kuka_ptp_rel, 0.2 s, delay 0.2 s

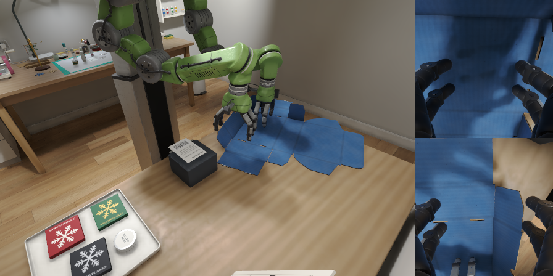R joints -5 -33 76 62 127 139 -48, 417 -165 89, -7 1 -100, -100 1 7, 108, tips 19 -62 147, 18 61 147, -18 61 147, -18 -61 148. L joints -21 5 17 85 129 136 60, 466 51 29, 0 0 -100, 1 100 0, 79, tips 18 47 147, 18 -48 146, -18 -48 146, -18 48 146. Torso joints 752. Base. Camera 666 -798 554, -40 70 -59, 89 46 -6

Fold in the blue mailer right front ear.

R: PTP_REL {A1 0.24, A2 1.84, A3 -5.33, A4 1.55, A5 4.34, A6 -6.94, A7 4.04}
R: GRIP(111.8)
L: PTP_REL {A1 0.07, A2 0.51, A3 -1.08, A4 -0.79, A5 1.45, A6 -2.19, A7 1.35}
L: GRIP(79.3)
L: SET_thumb({thumb_x 0.0, thumb_y 0.9, thumb_z 0.0})
